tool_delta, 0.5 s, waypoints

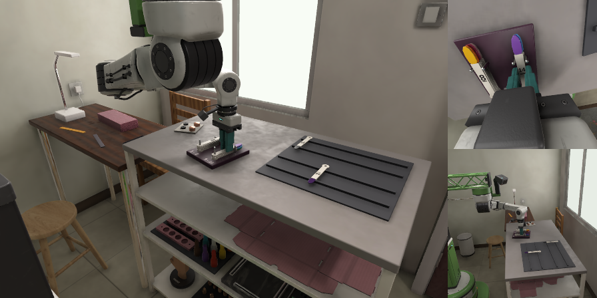R 5 428 899, 0 100 0, 66 0 -75, 15. Base. Camera 1321, -1 44 90, 100 1 0

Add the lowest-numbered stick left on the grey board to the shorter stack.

R500500500500500500515 B500500500
